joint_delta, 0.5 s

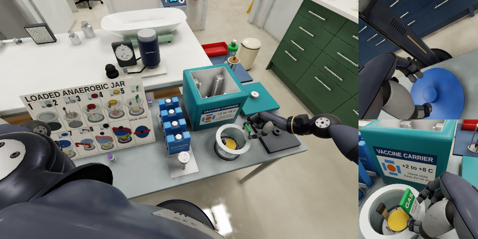R joints 65 48 -86 91 116 -39 -6, 507 -90 127, -40 47 -79, 77 64 -1, 17, tips 14 25 124, 15 68 125, 7 45 62, -10 43 56, -22 42 50. L joints 78 122 -125 123 102 -72 -135, 69 426 72, 0 0 -100, 57 82 0, 47, tips 15 -16 124, 24 -78 125, 6 -78 125, -10 -41 66, -22 -39 60. Torso joints 731. Base. Camera 115 30 652, 52 24 -82, 42 -91 0

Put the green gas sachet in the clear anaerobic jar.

R404457596348714375342485t502511497i501490498m500500500r500500500l500500500 L501498497498500502499499t500500500i500500500r500500500l500501499 T501 B500500500
